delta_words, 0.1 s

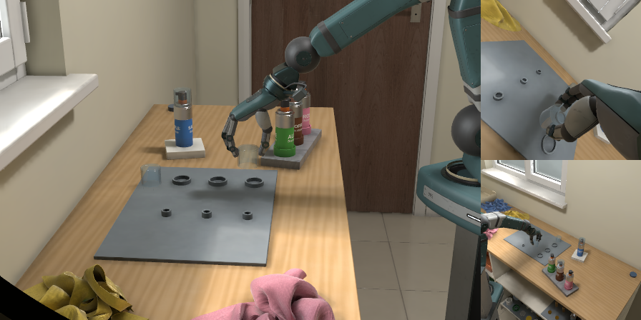R 14 499 1377, 0 100 0, -100 0 3, 40, tips 15 19 124, 24 73 125, 6 74 125. Base. Camera 1411, 0 35 94, 100 1 0

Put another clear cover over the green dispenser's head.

R right 10 up 31 away 45 cw 5 close 15t501513497i499494499m500495499 B500500500
